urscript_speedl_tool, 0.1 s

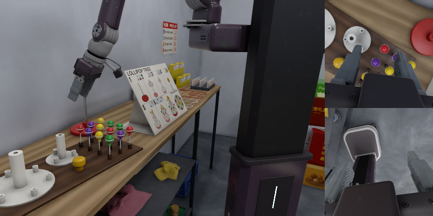R 502 78 1237, 0 100 0, 98 0 22, 94. L -277 190 785, -45 89 6, 20 4 98, 58. Base. Camera 401, 1 28 96, 100 -3 0

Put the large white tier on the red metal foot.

speedl(in_tool([0.000, 0.000, 0.000, 0.00, 0.00, 0.00]), a=5) # right
rq_move(0) # right
speedl(in_tool([-0.010, -0.122, 0.060, 0.38, 0.05, -0.60]), a=5) # left
rq_move(97) # left
set_base([0.000, 0.000, 0.00])
